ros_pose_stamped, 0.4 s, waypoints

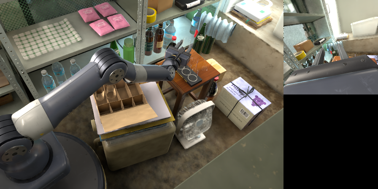R 897 22 592, 95 31 2, 31 -95 1, 44. Base. Camera 149 -454 1298, 42 43 -80, 75 -65 5
pose: {position: {x: 0.8969, y: 0.0220, z: 0.5916}, orientation: {x: -0.690, y: -0.113, z: -0.706, w: 0.109}}
gripper: {position: 0.0440}
base: {forward: 0.0000, left: 0.0000, turn_left: 0.000}

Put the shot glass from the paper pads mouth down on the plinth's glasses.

pose: {position: {x: 0.8978, y: 0.0217, z: 0.5845}, orientation: {x: -0.690, y: -0.113, z: -0.707, w: 0.107}}
gripper: {position: 0.0382}
base: {forward: 0.0001, left: 0.0000, turn_left: 0.000}
